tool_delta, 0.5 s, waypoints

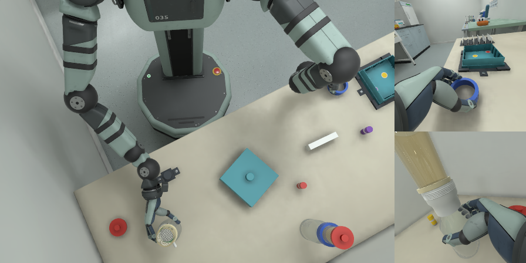R -82 1045 -90, 70 35 -62, -67 1 -74, 63, tips 13 2 105, 18 77 106, 3 78 105, -11 77 102. L 517 1100 410, 52 76 -39, -59 -2 -81, 58, tips 14 -8 105, 17 -79 106, 3 -79 105, -11 -76 102. Base. Camera 1906, 1 98 21, 100 -1 0

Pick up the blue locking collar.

R500500500500500500485t501527498i499485500m500493500r500495500 L532531465495501505486t499480497i500510501m501509499r500505500 B500500500
